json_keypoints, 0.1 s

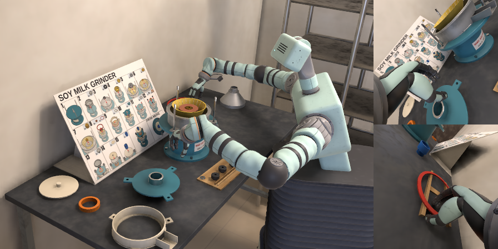R 616 -511 21, 6 6 -100, 64 76 9, 28, tips 13 20 104, 17 60 105, 4 60 105. L 605 239 150, 12 -12 -99, -68 71 -17, 34, tips 13 -16 105, 20 -62 105, 6 -63 105. Base. Camera 439 1610 978, 9 -88 -46, -99 -13 5
{"right": {"points": [609.3, -518.9, 140.5, 601.1, -529.4, 18.9, 631.5, -493.1, 23.0], "thumb": [12.6, 19.5, 104.2], "index": [17.5, 59.6, 105.2], "middle": [3.5, 59.7, 105.1]}, "left": {"points": [591.2, 253.9, 267.9, 586.6, 258.3, 145.0, 623.7, 219.8, 154.2], "thumb": [12.6, -15.7, 104.5], "index": [20.2, -62.5, 105.2], "middle": [5.5, -62.6, 105.2]}, "base": [0.0, 0.0, 0.000]}

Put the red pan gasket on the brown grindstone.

{"right": {"points": [609.4, -518.9, 140.9, 602.8, -527.6, 19.5, 630.0, -495.1, 23.1], "thumb": [12.6, 22.5, 104.2], "index": [17.5, 56.1, 105.2], "middle": [3.5, 55.7, 105.1]}, "left": {"points": [591.2, 254.1, 267.8, 586.7, 258.4, 144.9, 623.7, 220.1, 154.1], "thumb": [13.1, -15.1, 104.4], "index": [20.0, -62.8, 105.3], "middle": [5.6, -63.2, 105.3]}, "base": [0.0, 0.1, 0.000]}
